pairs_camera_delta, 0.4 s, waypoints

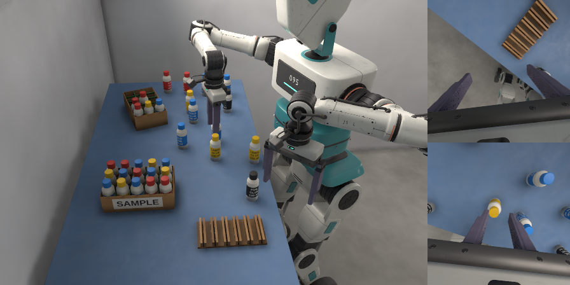R -1 -63 1375, -1 80 60, -32 -57 76, 46. L 205 123 1020, 0 80 60, -78 -38 50, 128. Base. Camera 919, 0 -80 -60

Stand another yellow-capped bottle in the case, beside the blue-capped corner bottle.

R: position x=+8 y=+6 z=-6 rotation rx=-0.3 ry=+0.0 rz=-0.2 | L: position x=-1 y=-1 z=+1 | base forward=+0 left=+0 turn_left=+0.0
